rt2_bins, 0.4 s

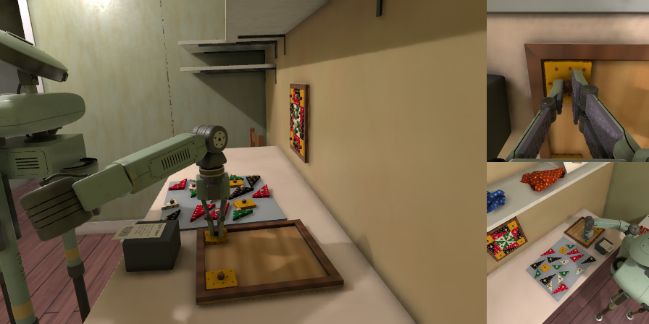R 618 -96 41, 0 0 -100, 100 9 0, 10. Base. Camera 668 -890 426, 4 97 -25, 100 -5 -4

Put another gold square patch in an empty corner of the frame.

0 128 128 128 128 128 128 207 128 128 128
